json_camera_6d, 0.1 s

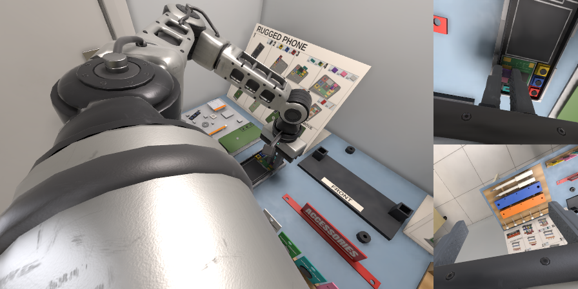R 333 184 -179, 0 65 76, -40 -69 60, 110. L 174 53 570, 0 65 76, -59 -61 53, 12. Base. Head 66 49. Camera 506, 0 -65 -76
{"right": {"position": [0.333, 0.184, -0.179], "rotation": [-0.916, 0.303, -0.262, -0.400, -0.693, 0.600], "gripper": 0.110}, "left": {"position": [0.174, 0.053, 0.570], "rotation": [-0.811, 0.443, -0.384, -0.586, -0.613, 0.531], "gripper": 0.012}, "base": [0.000, 0.000, 0.000], "head": [1.158, 0.857]}

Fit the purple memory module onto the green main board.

{"right": {"position": [0.333, 0.184, -0.179], "rotation": [-0.916, 0.303, -0.262, -0.400, -0.693, 0.600], "gripper": 0.110}, "left": {"position": [0.173, 0.054, 0.572], "rotation": [-0.810, 0.443, -0.384, -0.587, -0.612, 0.530], "gripper": 0.009}, "base": [0.000, 0.000, 0.000], "head": [1.156, 0.856]}
